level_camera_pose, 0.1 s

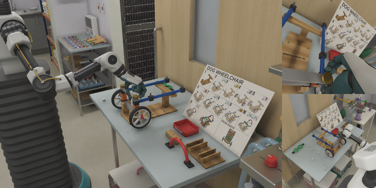R -57 565 1207, 0 100 -1, 100 0 6, 34, tips 15 22 124, 23 71 125, 6 72 125, -10 41 60, -22 40 54. Base. Camera 734, -2 42 91, 100 5 0
R486641552500600499600500506034t500500500i500500500m500500500r500500500l500500500 B500500500

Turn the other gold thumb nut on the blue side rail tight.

R486641551500600500589500545035r500499506l501499503
